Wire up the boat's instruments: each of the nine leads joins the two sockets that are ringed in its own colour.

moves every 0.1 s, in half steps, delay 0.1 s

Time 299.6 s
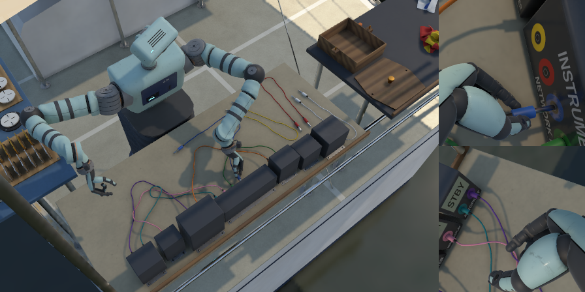C557 R384853429587550495456571445018t513518605i512560606m505537562e302824496 L506898465499546411448424461003t513471604i513449605m506463556e526833553

L501496502
hold
Lt501494498i501507498
L499496498502492501500t501490497i501511497
L498494494503486503500t501488496i502512496m500500498
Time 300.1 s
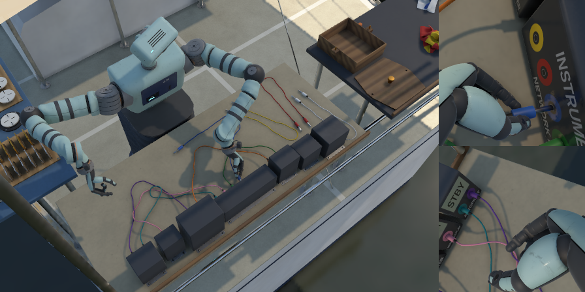C557 R384853429587550495456571445018t513518605i512560606m505537562e302824496 L507898465500546411449424461003t513471604i513449605m506463556e526833553

L501494491502490501500i502512496
L507496489t502488496i502512496
L510496491500498500500m500499498
L513496488t503485495i503515495
L509498489t503483493i503518493
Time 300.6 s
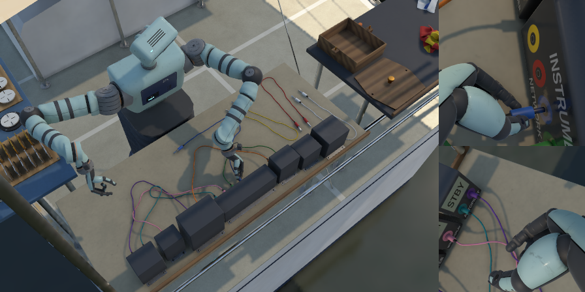C557 R384853429587550495456571445018t513518605i512560606m505537562e302824496 L508897462505548412453424456002t512470604i513449605m506462553e523833550

Lt504481492i504521491
Lt505479491i504523490
Lt505477490i505525488
Lt504482492i504521491
Lt501494498i501507498
Lt500501500i500499500
Lt500501500i500499500
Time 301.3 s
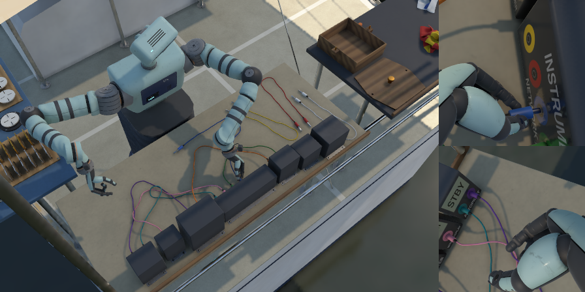C557 R384853429587550495456571445018t513518605i512560606m505537562e302824495 L508897461505548412453424456002t511470604i513449606m506462553e523833550

Lt501502500i500498500
Lt501502500i500498500
Lt501504500i500497500
Lt500503500
Lt500503500m500500503
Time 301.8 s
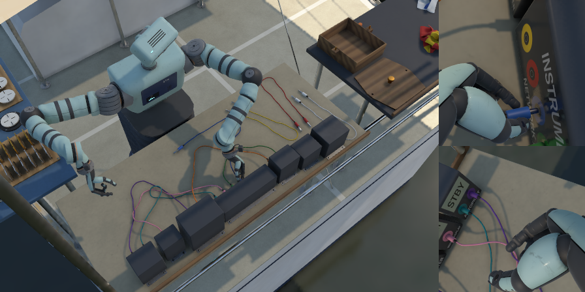C557 R384853429587550495456571445018t513518605i512560606m505537562e302824496 L509897461505547412452424456008t512473604i513445606m506462553e523833550

Lm500500505
L499498504t501502501
L493500512498504501500m500501506
L486500521498508499500i500501499m500502504
L484500524497510497500m500501503
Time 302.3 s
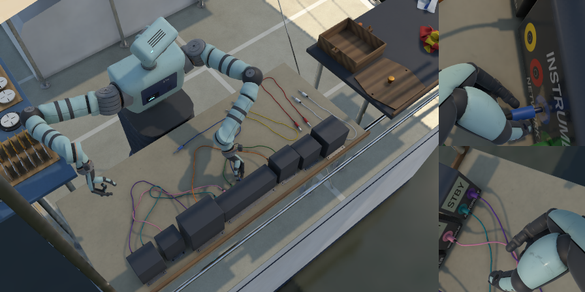C557 R384853429587550495456571445018t513518605i512560606m505537562e302824496 L507897462503547412452423458011t512477605i513444606m506463559e524833550

L484500522498510499500m500500502
L490500514
hold
hold
Lt500496500i500501501
Lt500494500i500503501
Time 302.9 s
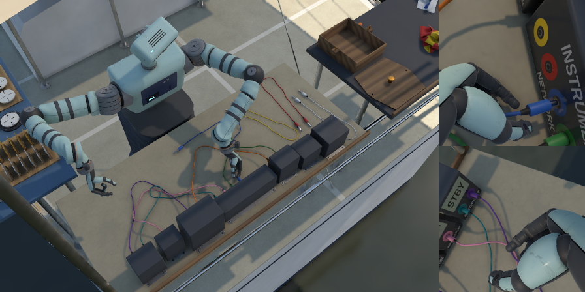C557 R384853429587550495456571445018t513518605i512560606m505537562e302824496 L504898465499546411449423461010t513477605i513445605m506463562e525833553

L499496504499500498500t500494500i500504500
Lt500494500i500507500
Lt500494500i501507500
Lt500494500i501506500
Lt500494499i501507499
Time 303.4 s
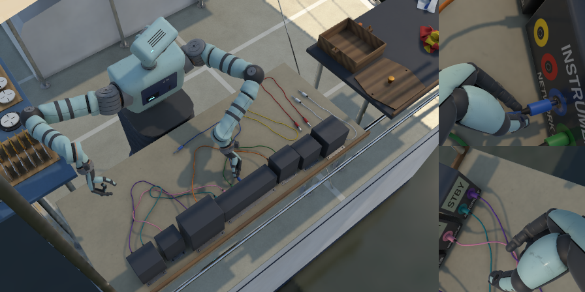C557 R384853429587550495456571445018t513518605i512560606m505537562e302824496 L504898466499546411448424461000t513468605i513452606m506463562e525833553

hold
Lt501491497i502510497m500500498
Lt501489496i502512496m500500497
hold
Lm500500497
hold
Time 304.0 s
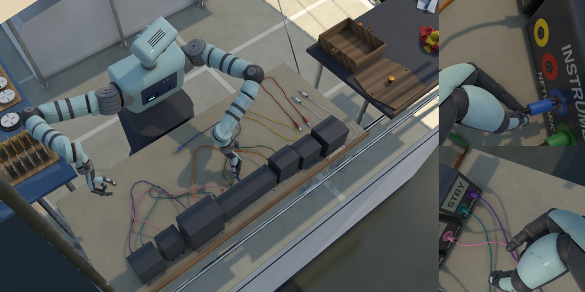C557 R384853429587550495456571445018t513518605i512560606m505537562e302824496 L504898466499546411448424461000t513467605i514454606m506463559e525833553

Lm500500497
L502496501
L505496496m500500497
L508496491t501488496i502512496
L511498488t501487496i502513495m500500498
L514498483i502514495m500499498
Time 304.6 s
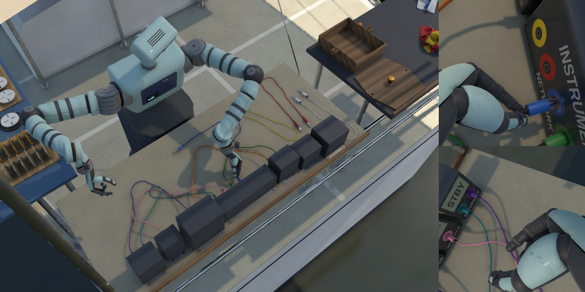C557 R384853429587550495456571445018t513518605i512560606m505537562e302824496 L505898465499546411448424461000t511466605i513453606m506463554e525833552

L515498481t503488496
L518496482
L521496479
L519498480
L515496487
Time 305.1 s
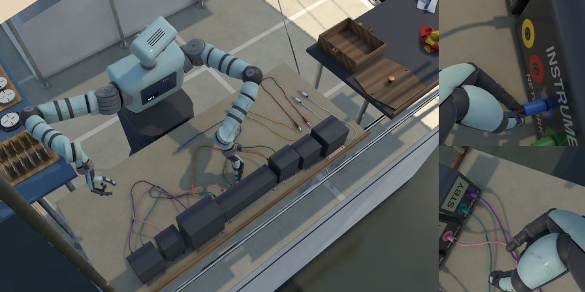C557 R384853429587550495456571445018t513518605i512560606m505537562e302824495 L507898462499546411448424461000t509464604i513454606m506462553e524834551

L512496492
L506496498t504496498i501507497m500500502
L500496506t504508500i500495499m500501503
L500496508t503516500i499487499m499501508
L500496508t502517500i499485499m500501504
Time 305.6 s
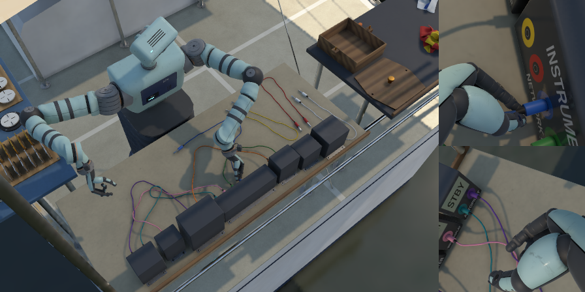C557 R384853429587550495456571445018t513518605i512560606m505537562e303824495 L507898462499546411448424461000t511468604i513452605m506463555e524834551

Lt501513500m500500502
L495494506t500506500i500495500m500500502
L495496506t500501500m500500504
L497496509
L496490520i500501500m500500502
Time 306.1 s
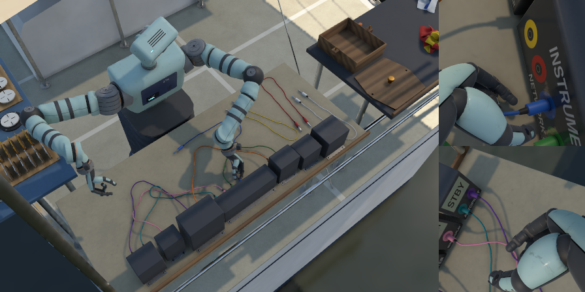C557 R384853429587550495456571445018t513518605i512560606m505537562e302824496 L506898463500546411448424461019t513482604i513439605m505464561e525834552

L495480531
L492464542
L488448550
L486436550
L486436544
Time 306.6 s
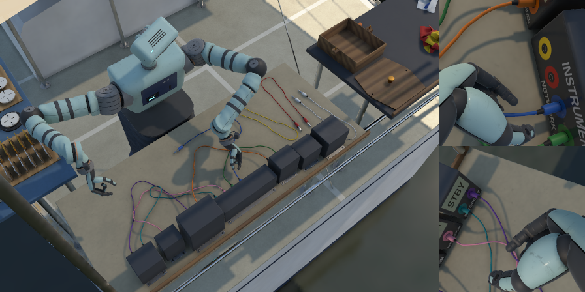C557 R384853429587550495456571445018t513518605i512560606m505537562e302824496 L504889473500545411448424461018t513482604i513439605m505464563e528828558

L491458526
hold
L501496502
hold
B499501500
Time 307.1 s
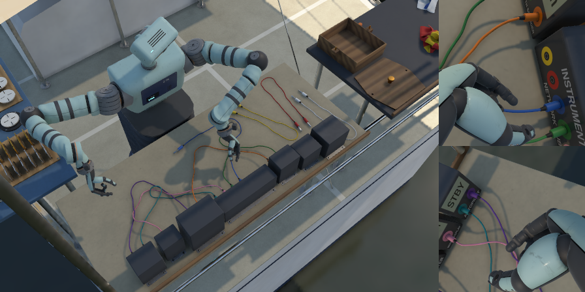C557 R384853429587550495456571445018t513518605i512560606m505537562e302824495 L502882477499546411448424461018t513482604i513439605m505464563e529822562

B491504500
B478511500
B465517500
B460519500
B463517500
